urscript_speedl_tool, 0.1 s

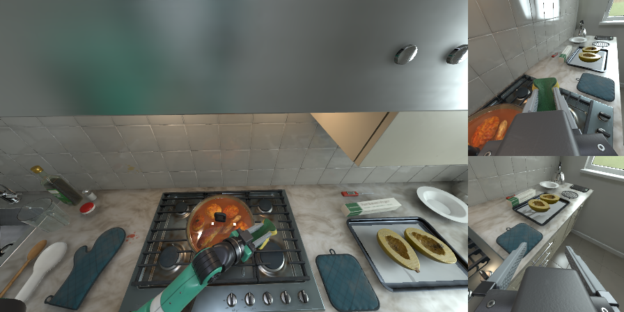R 389 615 -58, 69 54 48, 57 0 -82, 80. L 109 576 247, 73 42 54, 59 0 -80, 29. Base. Head 55 41. Camera 1727, 0 66 75, 100 0 0

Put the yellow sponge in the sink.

speedl(in_tool([0.000, 0.000, 0.000, 0.00, 0.00, 0.00]), a=5) # right
rq_move(0) # right
speedl(in_tool([0.000, 0.000, 0.000, 0.00, 0.00, 0.00]), a=5) # left
rq_move(168) # left
set_base([-0.123, 0.080, 0.00])
set_head([0.00, 0.00])
